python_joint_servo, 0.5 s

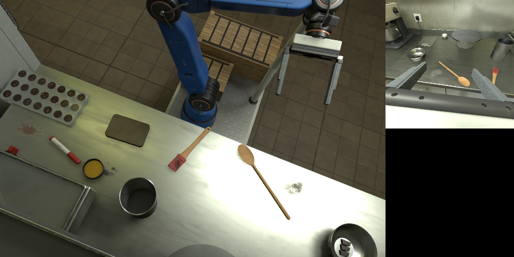R joints -97 -25 103 -64 92 -93, 482 236 260, 88 16 -44, 10 -98 -15, 128. Camera 996 14 957, -38 -5 -92, -36 93 10
arm.servo_j([-1.684, -0.437, 1.798, -1.109, 1.610, -1.616])
arm.gripper.move(0.128)

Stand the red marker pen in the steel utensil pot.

arm.servo_j([-1.624, -0.466, 1.828, -1.106, 1.631, -1.617])
arm.gripper.move(0.074)
